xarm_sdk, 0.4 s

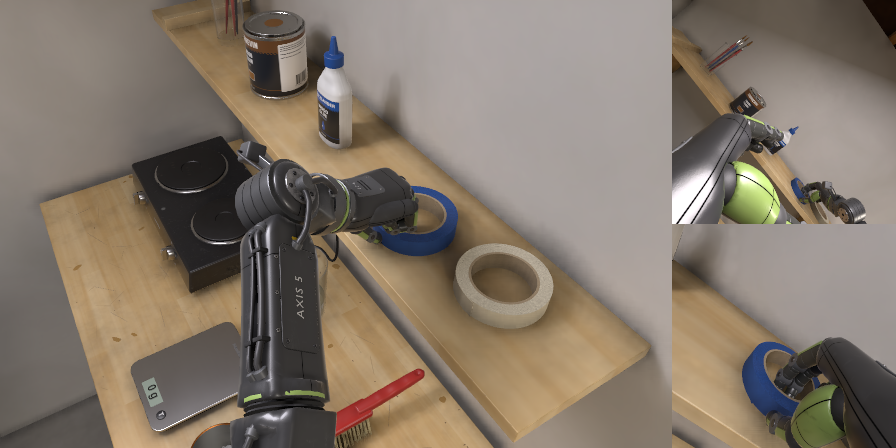R 503 -473 20, 29 -18 -94, 72 -61 34, 14, tips 16 31 124, 24 62 125, 6 59 125, -10 40 61, -21 39 55. L 370 85 181, -8 -99 9, -99 7 -8, 96, tips 15 12 123, 21 -106 124, 4 -106 125, -13 -107 122, -28 -104 102. Camera -29 -552 527, 70 19 -68, 25 -97 -1
right.set_servo_cartesian([503.0, -473.2, 19.6, 160.2, -2.6, 50.6])
right.set_gripper_position(126)
right.move_thumb(15.5, 31.4, 123.6)
right.move_index(24.0, 61.9, 124.9)
right.move_middle(6.2, 59.3, 124.9)
right.move_ring(-9.8, 39.9, 60.6)
right.move_little(-21.2, 39.4, 54.7)
left.set_servo_cartesian([369.6, 84.7, 181.3, -43.0, -83.0, 128.7])
left.set_gripper_position(850)
left.move_thumb(15.0, 11.9, 123.1)
left.move_index(21.1, -105.6, 124.2)
left.move_middle(4.0, -106.2, 125.3)
left.move_ring(-12.6, -106.9, 121.5)
left.move_little(-28.2, -104.4, 102.2)

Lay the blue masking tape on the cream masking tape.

right.set_servo_cartesian([502.9, -475.6, 37.9, 160.0, -2.5, 49.6])
right.set_gripper_position(0)
right.move_thumb(17.6, 51.1, 116.9)
right.move_index(22.5, 52.0, 121.6)
right.move_middle(5.5, 49.8, 120.1)
right.move_ring(-9.8, 40.9, 57.6)
right.move_little(-21.2, 40.4, 52.7)
left.set_servo_cartesian([370.0, 83.8, 181.2, -43.0, -83.0, 128.6])
